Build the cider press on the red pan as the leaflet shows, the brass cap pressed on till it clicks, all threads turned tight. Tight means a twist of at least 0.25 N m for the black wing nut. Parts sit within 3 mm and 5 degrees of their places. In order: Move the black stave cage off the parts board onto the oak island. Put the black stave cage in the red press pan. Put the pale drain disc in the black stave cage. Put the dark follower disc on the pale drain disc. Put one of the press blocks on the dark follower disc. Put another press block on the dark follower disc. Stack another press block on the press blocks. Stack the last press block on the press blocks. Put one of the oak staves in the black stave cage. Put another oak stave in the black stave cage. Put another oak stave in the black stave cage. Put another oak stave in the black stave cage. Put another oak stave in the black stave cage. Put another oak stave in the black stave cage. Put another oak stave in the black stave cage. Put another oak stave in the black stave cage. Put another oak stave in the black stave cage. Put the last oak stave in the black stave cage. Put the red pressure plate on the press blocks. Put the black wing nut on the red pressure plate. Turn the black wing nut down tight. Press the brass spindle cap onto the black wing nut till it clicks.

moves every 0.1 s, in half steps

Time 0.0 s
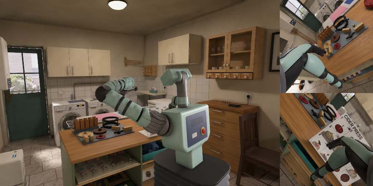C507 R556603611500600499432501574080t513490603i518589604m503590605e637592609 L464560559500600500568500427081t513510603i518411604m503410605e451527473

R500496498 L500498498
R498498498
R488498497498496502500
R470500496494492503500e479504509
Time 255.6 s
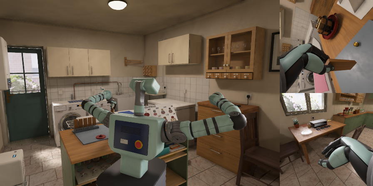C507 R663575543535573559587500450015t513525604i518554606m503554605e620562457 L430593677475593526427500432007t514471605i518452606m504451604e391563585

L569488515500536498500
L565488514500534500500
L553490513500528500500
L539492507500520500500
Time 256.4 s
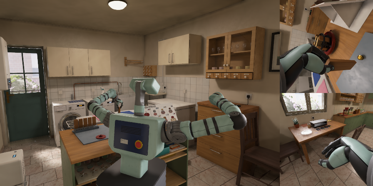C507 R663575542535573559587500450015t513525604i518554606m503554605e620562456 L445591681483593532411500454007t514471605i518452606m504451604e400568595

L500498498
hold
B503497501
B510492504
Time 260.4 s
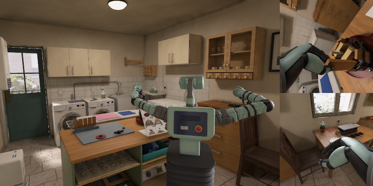C507 R748575638521573565596500470015t513525604i518554606m503554605e725562545 L504580734478594527425501434007t514471605i518452606m504451605e489567640

L500534518
L497548506502498500500
L496540500
L498522498
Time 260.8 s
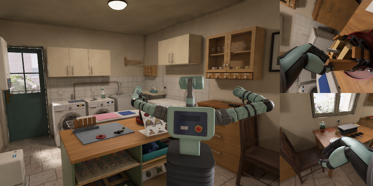C507 R747575638520573565596500471015t513525604i518554606m503554605e725562545 L504590736477593527426501433007t514471605i518452606m504451605e488571641

hold
hold
hold
hold
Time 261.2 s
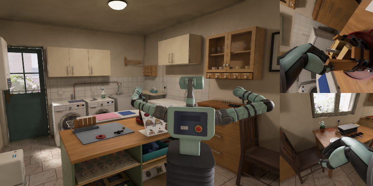C507 R748575638520573565596500470015t513525604i518554606m503554605e725562545 L504591736477593528426501433007t514471605i518452606m504451605e488571641

L500500498
L500502498
L500506498
L500506498
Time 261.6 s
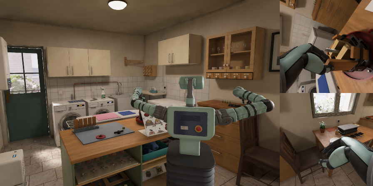C507 R748575638520573565596500470015t513525604i518554606m503554605e725562545 L504592736477593527426501433007t514471605i518452606m504451605e488572641

L500506498
L500508498
L500506496
hold
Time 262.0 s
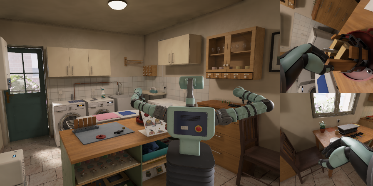C507 R748575638520573565596500471015t513525604i518554606m503554605e725562545 L504594736477593527426501433007t514471605i518452606m504451605e488572640

hold
hold
L498516500
L498536500
L498546498
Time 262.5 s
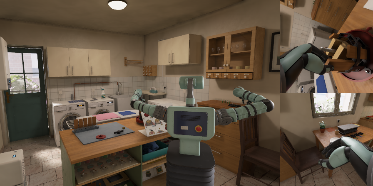C507 R748575638520573565596500471015t513525604i518554606m503554605e725562545 L504598736477593527426501433007t514471605i518452606m504451605e487574640

L498548498
L498540498
L500530498
L500524496
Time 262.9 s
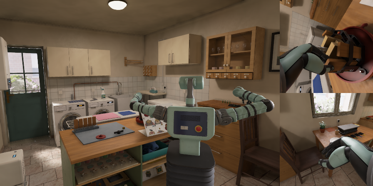C507 R748575638520573565596500471015t513525604i518554606m503554605e725562545 L504608736477593528426501433007t514471605i518452606m504451605e485578639

L500520496
L500518498
L500518498
L499512496
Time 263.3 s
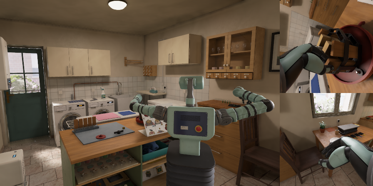C507 R748575638520573565596500470015t513525604i518554606m503554605e725562545 L504613736477593528426501433007t514471605i518452606m504451605e485580639

hold
L500498498
hold
Rt500497500i500503500m500503500 Lt502490497i499508498
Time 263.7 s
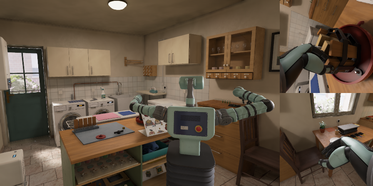C507 R748575638520573565596500470016t513525604i518554606m503554605e725562545 L504614736477593528426501433007t513471605i518452606m504451605e485580639

Lt501496499i500503499m500501499
Lt500501500i500499500m500499500
Lt500501500m500498500
Lt500502500i500498500m500498500
Lt500502500i500498500m500497500
Lt500503500i500497500m500498500
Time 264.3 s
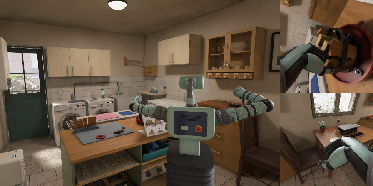C507 R748575638520573565596500470021t513522604i518556606m503556605e725562545 L504614736477593527426501433013t513474605i518449606m504448605e485580639

Lt500501499i500496499m500499500
Li500498499
Lt500499500
L500492498
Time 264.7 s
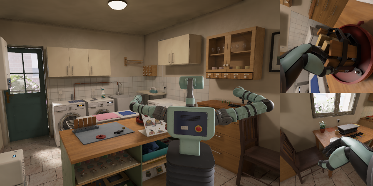C507 R748575638520573565596500470021t513522604i518556606m503556605e725562545 L504614736477593528426501433015t513475604i518446605m504447605e485580639

L500470498i499500500
L503448494e505476505
L515436476e493466491
L530434457
